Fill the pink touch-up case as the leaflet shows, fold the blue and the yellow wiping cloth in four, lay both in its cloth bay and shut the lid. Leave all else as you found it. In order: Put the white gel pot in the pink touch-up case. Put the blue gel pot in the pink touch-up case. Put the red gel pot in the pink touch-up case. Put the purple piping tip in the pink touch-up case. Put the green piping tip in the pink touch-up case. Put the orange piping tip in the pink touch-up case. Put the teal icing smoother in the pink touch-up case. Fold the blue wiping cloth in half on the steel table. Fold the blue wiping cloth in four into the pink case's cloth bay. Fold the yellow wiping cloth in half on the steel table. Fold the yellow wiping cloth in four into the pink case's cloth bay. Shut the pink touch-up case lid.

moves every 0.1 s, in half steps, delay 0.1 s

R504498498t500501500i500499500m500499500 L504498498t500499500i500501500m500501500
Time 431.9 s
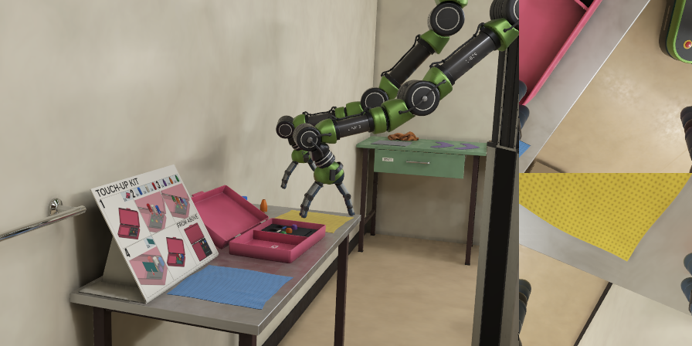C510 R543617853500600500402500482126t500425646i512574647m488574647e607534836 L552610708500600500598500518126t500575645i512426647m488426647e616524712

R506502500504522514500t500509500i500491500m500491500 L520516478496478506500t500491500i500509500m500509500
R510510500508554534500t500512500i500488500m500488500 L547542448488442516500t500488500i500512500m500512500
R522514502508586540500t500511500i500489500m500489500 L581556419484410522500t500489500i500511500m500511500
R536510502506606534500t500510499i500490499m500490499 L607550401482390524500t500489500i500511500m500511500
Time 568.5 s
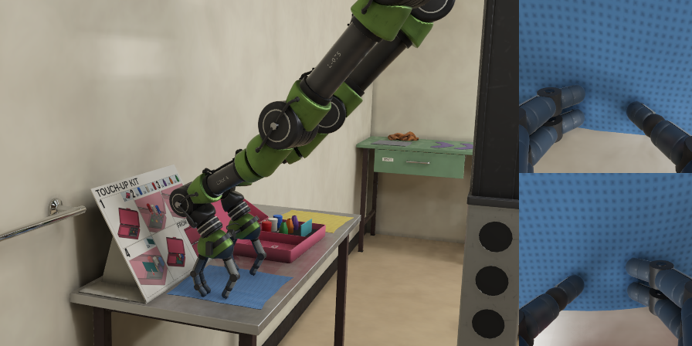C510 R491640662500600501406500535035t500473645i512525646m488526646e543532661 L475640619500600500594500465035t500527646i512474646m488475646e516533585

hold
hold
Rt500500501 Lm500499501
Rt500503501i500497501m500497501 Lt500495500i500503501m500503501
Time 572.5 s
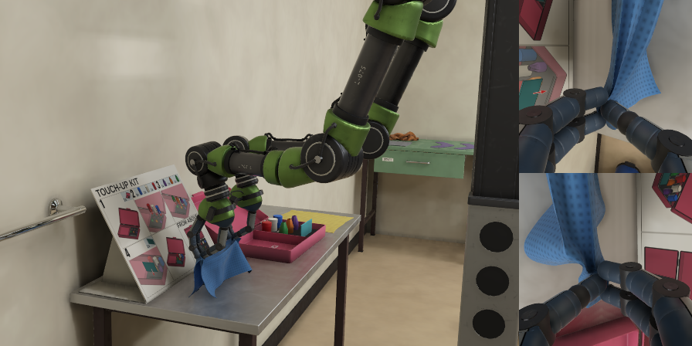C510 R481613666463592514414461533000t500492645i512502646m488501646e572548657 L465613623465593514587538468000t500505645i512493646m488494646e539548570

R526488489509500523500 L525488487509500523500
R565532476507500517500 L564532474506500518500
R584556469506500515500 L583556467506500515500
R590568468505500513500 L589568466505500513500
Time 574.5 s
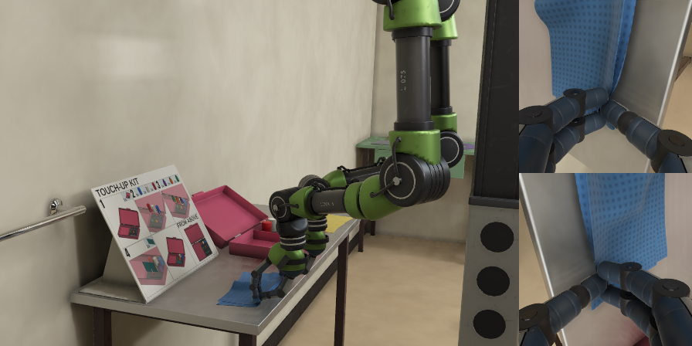C510 R520637652446582520423443529000t500492645i512502645m488501646e617553656 L503637608448583520578556471000t500505645i512493646m488494646e574553542

Rt500507495i500499497m500499497 Lt500494495i500504497m500503497
Rt500488500i500517501m500513500 Lt500514500i500487500m500486500
Rt500481501i500524501m500519500 L502498499t500521501i500480501m500480501
Rt500477502i500524502m500525501 Lt500525502i500479501m500479501
Rt500487501i500513501m500517501 Lt500514501i500488501m500488501
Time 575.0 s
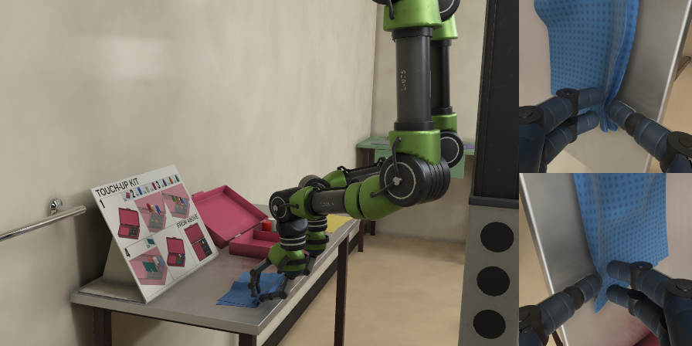C510 R520637652447582520423443529020t500480645i512519646m488515646e617553656 L503637608448583520578556471022t500519645i512480646m488480646e574553542

Rt500495500 Li500496500m500496500
Rm500502500
Rt500496501
Lt500503501
R502498499 Lt500504501
Rt500495501
L502498499t500505501
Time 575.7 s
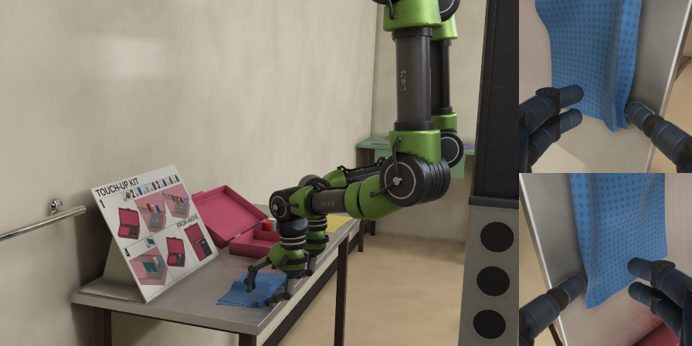C510 R520637652447582520423443529037t500473645i512527647m488527646e617553656 L503637608448583520578556471036t500526645i512473647m488473646e574553542

Rt500495501
R511490498 L508490493t500505501
R528472500 L519472482t500505501
R536456495496508500500t500496501 L527456479501492497500
R530450484488526500500t500500501 L523450491501472490500t500499500
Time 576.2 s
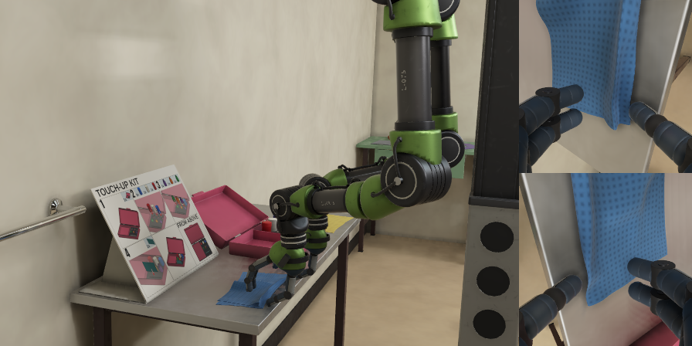C510 R521635652447582520423443529040t500469646i512527647m488527646e620553657 L505635607448583520578556471041t500531646i512473647m488473646e576553539

R518458480484534500500t500503500 L510456513500450481500t500497499
R509474483486528499500t500503499 L493470532500430472500
L480482549501416467500
L472492558502410464500t500499500
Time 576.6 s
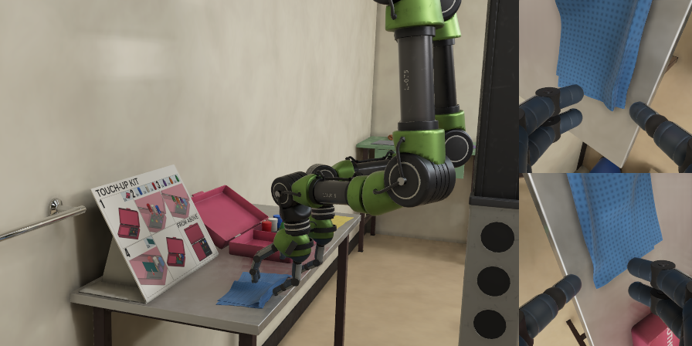C510 R525629649450584522428446543038t500471646i512527647m488527646e623552658 L506629608453588507588548493039t500529645i512473647m488473646e572554544

L467496562501406462500
L465496563501406462500
R496498493496512500500 L467494562501406462500
R486496480482538501500 L467494562501406462500
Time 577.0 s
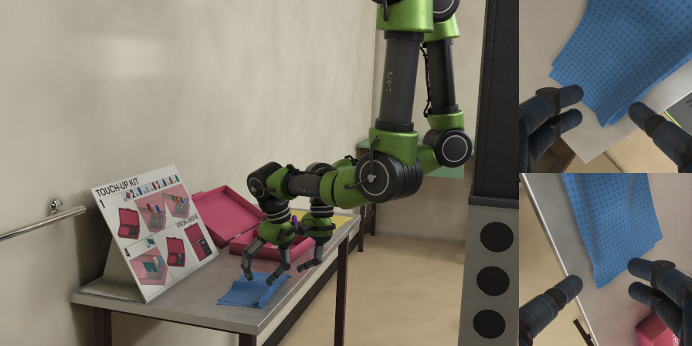C510 R525629649451584522429447545038t500472645i512527647m488527646e623552658 L501628617472595489587530538038t500528645i512473647m488473646e559554558

R473496467469562499500 L467496562503406461500
R465496456462580499500 L464498561503406461500
R460498452457586498500 L464498561503406461500
R458496448455590499500 L465498558501406462500
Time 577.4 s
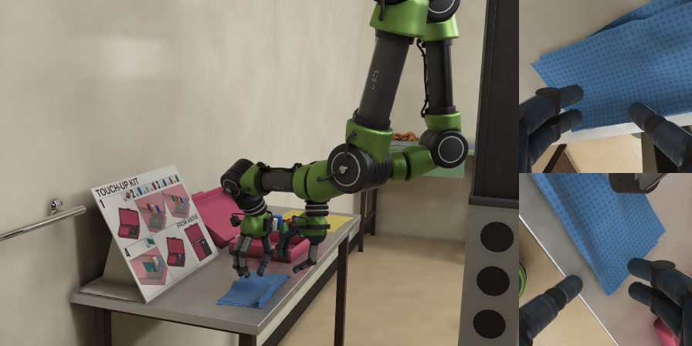C510 R521628645458588524447455572038t500472645i512527647m488527646e617553657 L496628627500598482562514577038t500528645i512473647m488473646e547551568

R459498450455590499500 L471496550502418468500
R458496448455590499500 L482496532501444478500
R459498450455590499500
R458498448455590499500 L499498505
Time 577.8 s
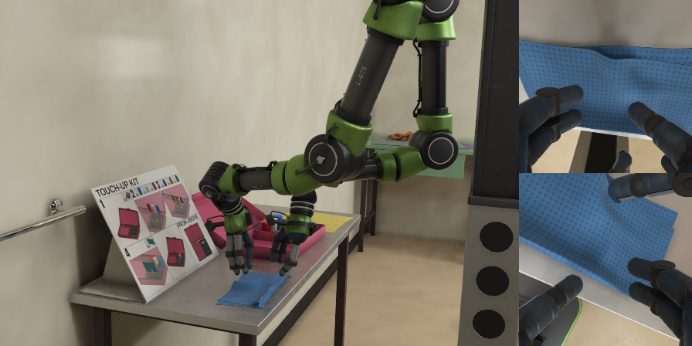C510 R514628637470593520488476596038t500472645i512527647m488527646e612554656 L492628634522597487528506596038t500528645i512473647m488473646e539548572

R465498456461578500500
R475498470472552500500
hold
R497500495494510501500
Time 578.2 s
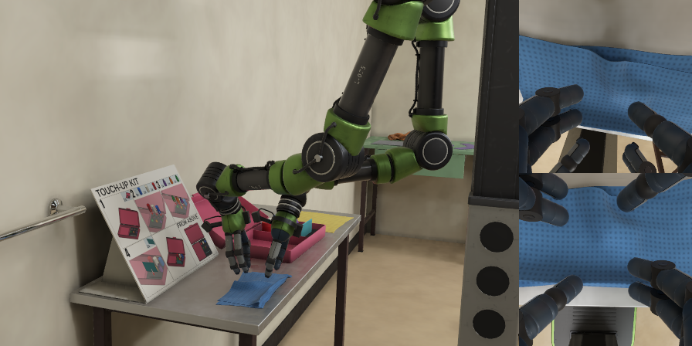C510 R509628631477597512526494596038t500472645i512527647m488527646e609554656 L492628634524596488526506596038t500528645i512473647m488473646e539548573

hold
R502498499
hold
hold
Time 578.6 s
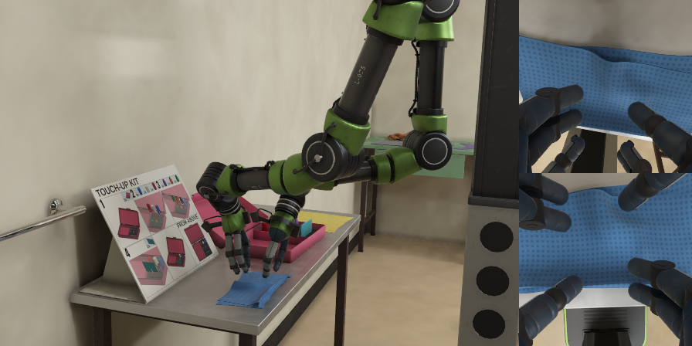C510 R508628630477597511529496596038t500472645i512527647m488527646e610554656 L492628635524596488526506596038t500528645i512473647m488473646e539548572

hold
hold
L503500501
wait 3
R504520500500502500500 L503518501501502502500
R507538500502506499500 L502538503502504503500
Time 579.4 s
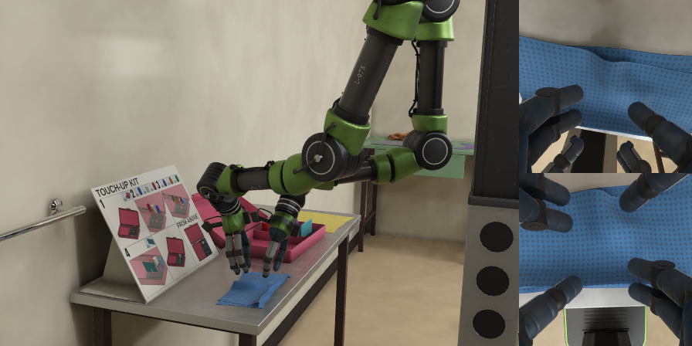C510 R509629630477597511529496596038t500472645i512527647m488527646e610554656 L492629635523596488526506596038t500528645i512473647m488473646e539548573

R507554500501508497500 L503554505502506503500
R507558500 L501556506502506503500
R505550501 L502550503
R504538500500502500500 L503538501
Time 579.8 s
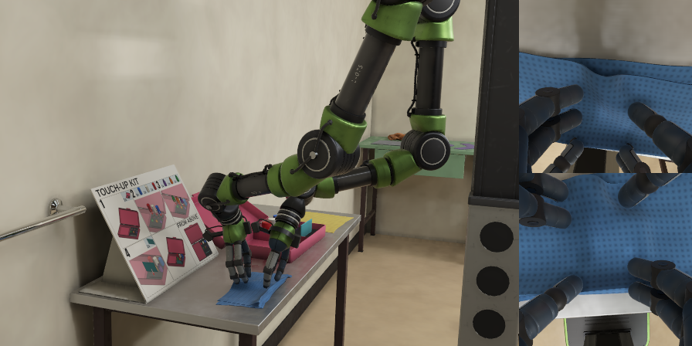C510 R509637631478597512532495595038t500472645i512527647m488527646e608554655 L492637636522597488529505596038t500528645i512473647m488473646e536546576

R503522501 L503522501
R503512498
hold
hold
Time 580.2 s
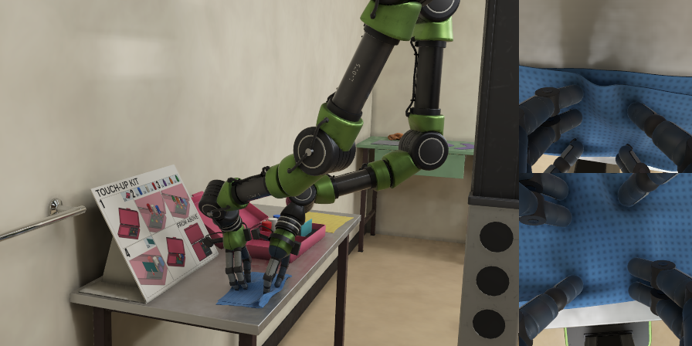C510 R510639631478597512532495594038t500472645i512527647m488527646e607554655 L492639636521597488529505596038t500528645i512473646m488473646e535545577

Rm500500501
R503504501
Rt500503501i500495500m500497501 Lt500497500i500504500m500504500
Rt500504501m500496501 L503504498t500496500i500505500m500505500
R503506501t500504500i500494500m500495500 Lt500496500
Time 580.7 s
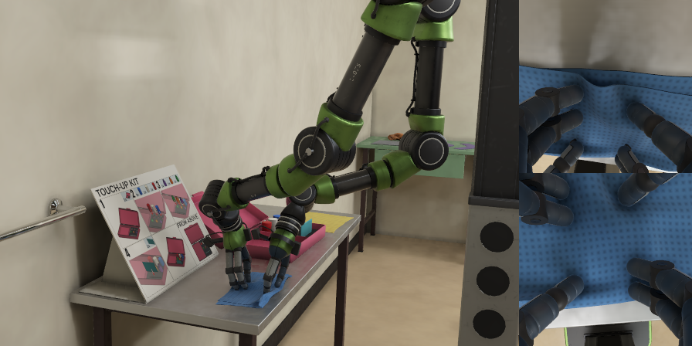C510 R509639631478597512532495594033t500474646i512524647m488526647e607554655 L492639636521597488529505596033t500525645i512475646m488476646e535545577

Rt500505500i500494500m500495500 Lt500496500i500505500m500505500
Rt500505500i500495500m500495500 Lt500496500m500505500
Rt500505500i500494500m500495500 Lt500496500i500504500m500505500
Rt500505500i500494500m500496500 Lt500496500i500504500m500505500
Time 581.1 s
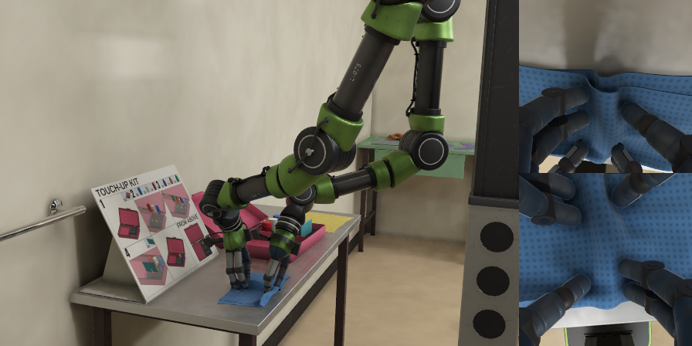C510 R509639631478597512532495594022t500480645i512518647m488521646e607554655 L492639636521597488529505596024t500521645i512479646m488481646e535545577

Rt500505500i500494500m500496501 Lt500496500m500505500
Ri500494500m500496501 Lt500496501i500503501m500505500
Rt500504501i500494500 Lt500496501i500503501m500505500
Rt500504500i500494499m500496500 Lt500496500i500503501m500505500
